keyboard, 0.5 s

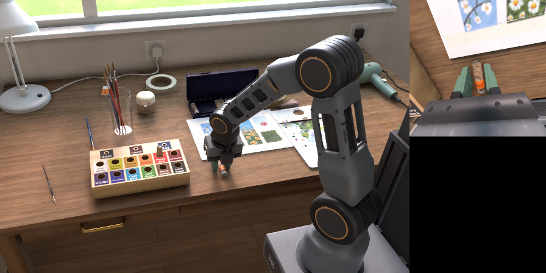R 65 778 892, -4 98 20, 97 -1 25, 27. Base. Camera 794, 2 61 79, 100 -3 0

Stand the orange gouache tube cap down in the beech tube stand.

> r3 k24 l6
